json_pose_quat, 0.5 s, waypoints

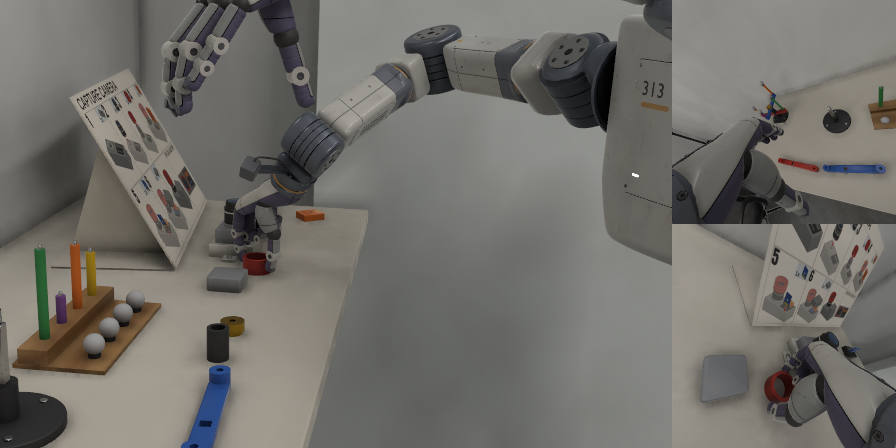R 412 -540 22, 0 0 -100, 32 -95 0, 31, tips 15 15 124, 15 79 126, 6 44 74, -10 40 66, -22 39 60. L 624 -38 346, 0 0 -100, -100 0 0, 96, tips 15 12 123, 21 -106 124, 4 -106 125, -13 -107 122, -28 -104 102. Camera 889 675 447, -43 -86 -27, -90 44 4
{"right": {"position": [0.412, -0.540, 0.022], "rotation": [0.001, -0.987, -0.162, 0.002], "gripper": 0.031, "thumb": [0.015, 0.015, 0.124], "index": [0.015, 0.079, 0.126], "middle": [0.006, 0.044, 0.074], "ring": [-0.010, 0.040, 0.066], "little": [-0.022, 0.039, 0.060]}, "left": {"position": [0.624, -0.038, 0.346], "rotation": [0.000, -0.707, 0.707, 0.000], "gripper": 0.096, "thumb": [0.015, 0.012, 0.123], "index": [0.021, -0.106, 0.124], "middle": [0.004, -0.106, 0.125], "ring": [-0.013, -0.107, 0.122], "little": [-0.028, -0.104, 0.102]}}

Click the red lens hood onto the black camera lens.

{"right": {"position": [0.412, -0.541, 0.019], "gripper": 0.010, "thumb": [0.016, 0.031, 0.122], "index": [0.016, 0.061, 0.123], "middle": [0.006, 0.043, 0.073], "little": [-0.021, 0.039, 0.059]}}
